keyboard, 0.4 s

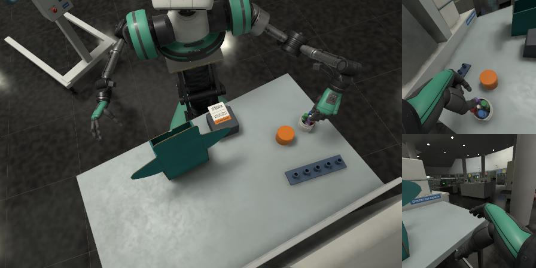R -500 998 523, 43 61 -67, -57 -39 -72, 96, tips 15 -12 123, 21 106 124, 4 106 125, -13 107 122, -28 104 102. L 369 959 538, -18 98 8, 37 -1 93, 11, tips 15 -29 125, 15 -65 126, 7 -44 73, -10 -39 64, -21 -38 58. Base. Camera 1099, -8 89 44, 100 9 0

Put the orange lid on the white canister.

L> a70 f25 s29 k4 e9 l8 ring 0 -1 1 little -1 -1 1
